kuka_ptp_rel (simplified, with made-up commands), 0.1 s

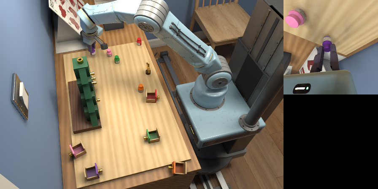R joints 9 40 -37 87 11 63 -27, 559 -310 869, 11 -9 -99, 68 74 0, 18. Torso joints 381. Camera 552 618 1678, -16 -59 -79, -97 25 0

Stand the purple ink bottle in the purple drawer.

PTP_REL {A1 -0.18, A2 -1.05, A3 -0.18, A4 -1.54, A5 -2.39, A6 3.12, A7 -0.58}
GRIP(14.2)
